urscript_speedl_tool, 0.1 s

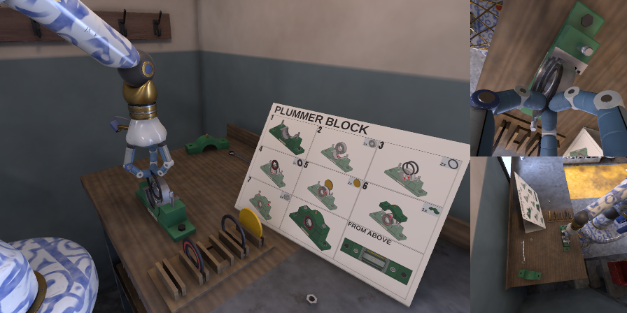R -199 324 568, 1 100 0, 79 0 61, 3, tips 0 -11 132, 7 4 132, -7 5 131. Base. Camera 1292, 0 43 90, 100 -1 0

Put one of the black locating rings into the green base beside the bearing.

speedl(in_tool([0.003, 0.003, 0.005, 0.10, 0.01, 0.02]), a=5)
rq_move(255)
set_thumb([0.000, 0.000, 0.000])
set_index([0.000, 0.000, 0.000])
set_middle([0.000, 0.000, 0.000])
set_base([0.000, 0.000, 0.00])
